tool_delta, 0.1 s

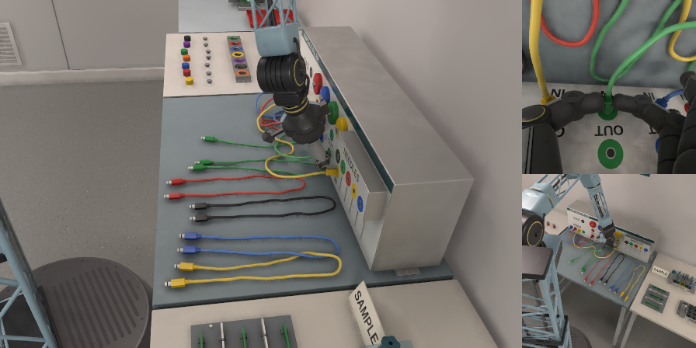R 165 668 934, 39 90 20, -27 -10 96, 9, tips 0 -18 158, 30 99 174, 0 14 161, -30 97 175. Camera 1566, 2 62 79, 100 -3 0

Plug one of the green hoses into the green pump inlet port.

R502501499500500502498t500499500i500524485m500502499r500521487
